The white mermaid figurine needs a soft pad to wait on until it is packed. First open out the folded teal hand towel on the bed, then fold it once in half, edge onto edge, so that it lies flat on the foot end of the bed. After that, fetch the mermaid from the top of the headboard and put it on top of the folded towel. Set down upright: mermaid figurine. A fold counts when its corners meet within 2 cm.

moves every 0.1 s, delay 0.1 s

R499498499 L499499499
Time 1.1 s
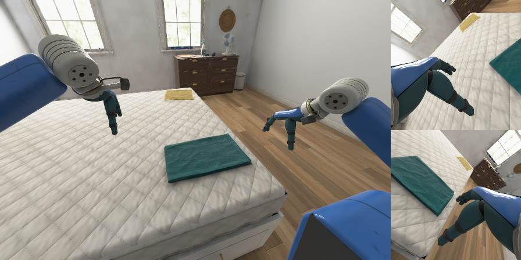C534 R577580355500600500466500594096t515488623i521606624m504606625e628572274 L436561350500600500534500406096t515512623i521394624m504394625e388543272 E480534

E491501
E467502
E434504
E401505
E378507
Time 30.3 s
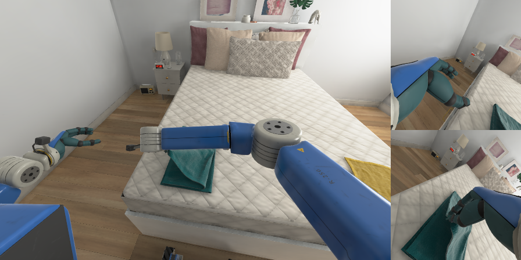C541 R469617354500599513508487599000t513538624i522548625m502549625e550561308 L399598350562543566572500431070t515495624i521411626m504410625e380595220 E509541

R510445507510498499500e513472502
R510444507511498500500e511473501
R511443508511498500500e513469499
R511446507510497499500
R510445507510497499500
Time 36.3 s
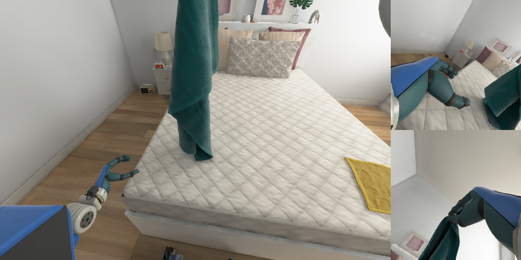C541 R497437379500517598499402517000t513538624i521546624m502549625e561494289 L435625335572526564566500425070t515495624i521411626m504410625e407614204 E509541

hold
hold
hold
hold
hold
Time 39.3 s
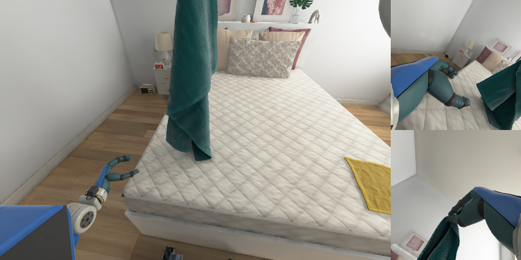C541 R497437379500517598499402517000t513538624i521546624m502549625e561494289 L435625335572526564566500425070t515495624i521411626m504410625e407614204 E509541

hold
hold
hold
hold
hold
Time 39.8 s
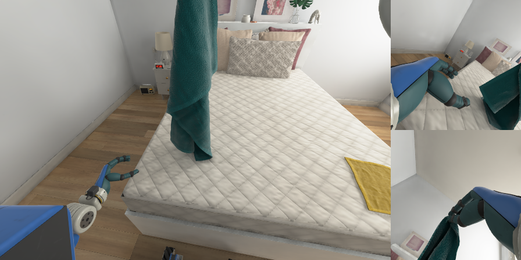C541 R497437379500517598499402517000t513538624i521546624m502549625e561494289 L435625335572526564566500425070t515495624i521411626m504410625e407614204 E509541

hold
hold
hold
hold
hold
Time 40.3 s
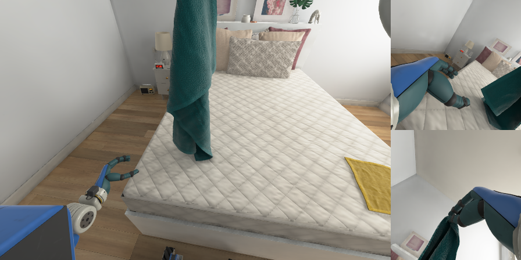C541 R497437379500517598499402517000t513538624i521546624m502549625e561494289 L435625335572526564566500425070t515495624i521411626m504410625e407614204 E509541

hold
hold
hold
hold
hold
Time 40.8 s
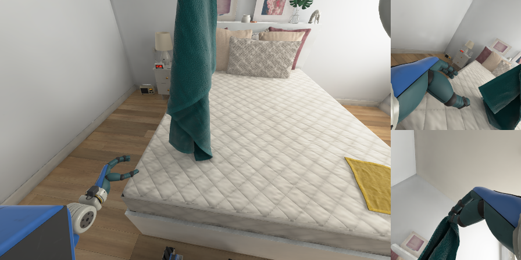C541 R497437379500517598499402517000t513538624i521546624m502549625e561494289 L435625335572526564566500425070t515495624i521411626m504410625e407614204 E509541

hold
hold
hold
hold
hold
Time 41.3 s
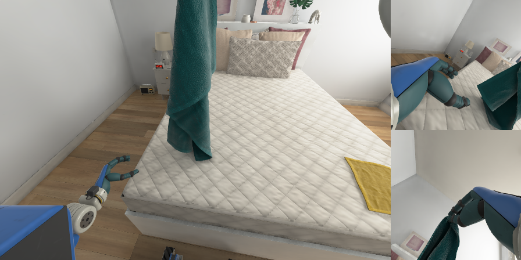C541 R497437379500517598499402517000t513538624i521546624m502549625e561494289 L435625335572526564566500425070t515495624i521411626m504410625e407614204 E509541

hold
hold
hold
hold
hold
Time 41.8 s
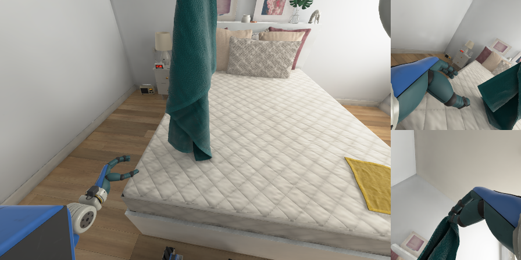C541 R497437379500517598499402517000t513538624i521546624m502549625e561494289 L435625335572526564566500425070t515495624i521411626m504410625e407614204 E509541

hold
hold
hold
hold
hold
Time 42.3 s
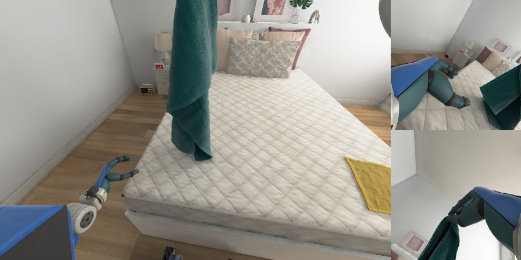C541 R497437379500517598499402517000t513538624i521546624m502549625e561494289 L435625335572526564566500425070t515495624i521411626m504410625e407614204 E509541

hold
hold
hold
hold
hold
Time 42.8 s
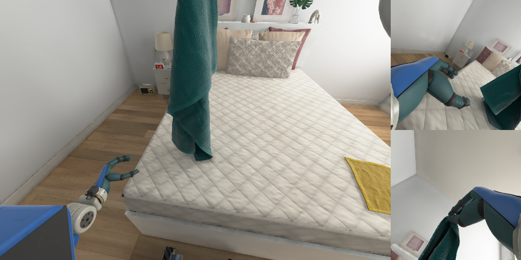C541 R497437379500517598499402517000t513538624i521546624m502549625e561494289 L435625335572526564566500425070t515495624i521411626m504410625e407614204 E509541

hold
hold
hold
hold
hold
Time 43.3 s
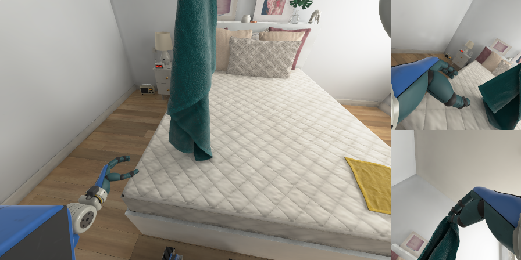C541 R497437379500517598499402517000t513538624i521546624m502549625e561494289 L435625335572526564566500425070t515495624i521411626m504410625e407614204 E509541

hold
hold
hold
hold
hold
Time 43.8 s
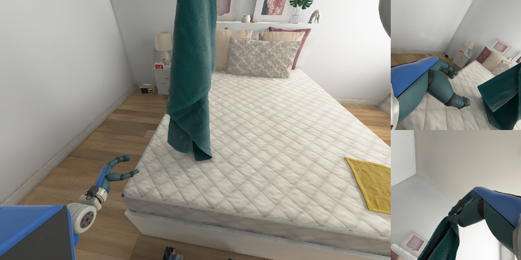C541 R497437379500517598499402517000t513538624i521546624m502549625e561494289 L435625335572526564566500425070t515495624i521411626m504410625e407614204 E509541

hold
hold
hold
hold
hold
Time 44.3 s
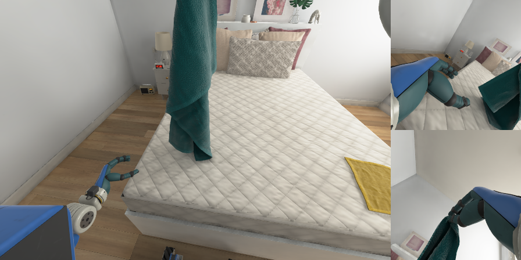C541 R497437379500517598499402517000t513538624i521546624m502549625e561494289 L435625335572526564566500425070t515495624i521411626m504410625e407614204 E509541

hold
hold
hold
hold
hold
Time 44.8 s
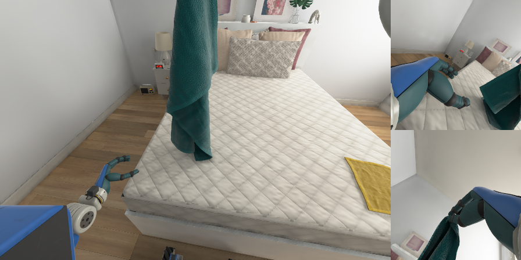C541 R497437379500517598499402517000t513538624i521546624m502549625e561494289 L435625335572526564566500425070t515495624i521411626m504410625e407614204 E509541

hold
hold
hold
hold
hold
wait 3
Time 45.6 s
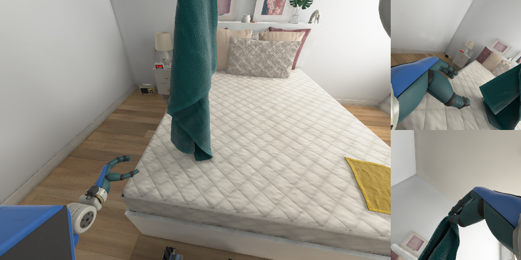C541 R497437379500517598499402517000t513538624i521546624m502549625e561494289 L435625335572526564566500425070t515495624i521411626m504410625e407614204 E509541

hold
hold
hold
hold
hold
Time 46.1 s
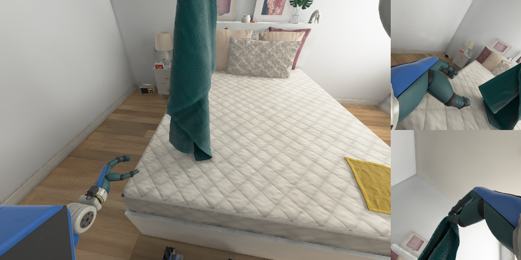C541 R497437379500517598499402517000t513538624i521546624m502549625e561494289 L435625335572526564566500425070t515495624i521411626m504410625e407614204 E509541

hold
hold
hold
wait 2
L501499507500504500500t500501500i500499500m500499500
L501500515500508500500
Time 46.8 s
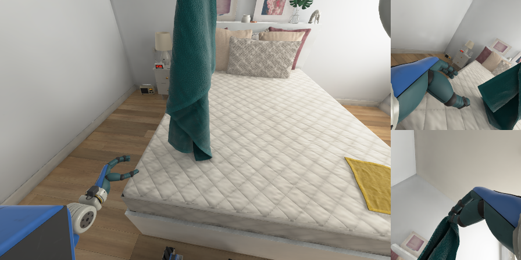C541 R497437379500517598499402517000t513538624i521546624m502549625e561494289 L435625335572526564566500425070t515495624i521411626m504410625e407614204 E509541

L501502524500512500500t500501500
L501503529500515500500
L501503533500517501500
L502503534499517501500
L501502535499517502500e467433585
